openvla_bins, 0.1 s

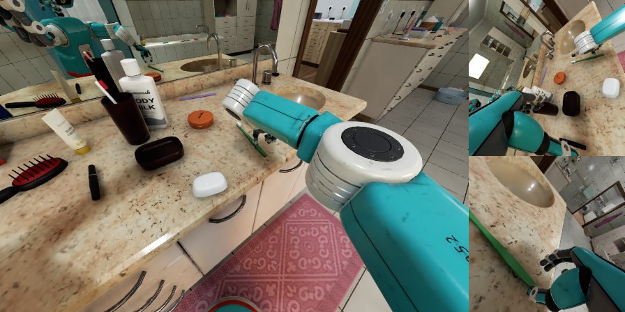R 78 -40 433, -3 67 75, 90 -31 31, 27, tips 10 13 82, 15 49 83, 4 49 82, -6 26 43, -14 26 40. L -189 -88 121, 0 71 70, -12 70 -71, 63, tips 10 8 81, 14 -69 82, 3 -70 83, -8 -70 80, -19 -69 68. Camera 1146, 0 -71 -70

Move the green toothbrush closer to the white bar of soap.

128 132 132 128 128 128 106 128 128 128 128 128 128 128 128 128 128 128 128 128 128 128 128 128 128 128 128 128 255 128 128 128 128 128 128 128 128 128 128 128 128 128 128 128
